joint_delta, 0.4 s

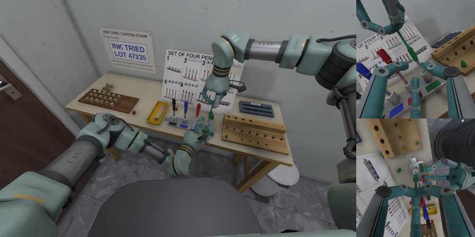R joints 103 32 -105 88 -109 98 89, 550 -179 176, 0 0 -100, -43 91 0, 0, tips 0 -7 132, 7 4 132, -6 4 133. L joints 69 3 -126 99 -10 -94 -121, 515 -148 84, 82 -57 0, -57 -82 0, 36, tips 0 26 147, 22 -13 147, -22 -13 146. Torso joints 362. Base. Camera 105 -5 594, 66 -3 -75, -5 -100 0

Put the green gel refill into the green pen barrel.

R455501498502478460524500t500502499i492496493m508497495 L500500500500500499500501t500500500i501500500m500500500 B500500500
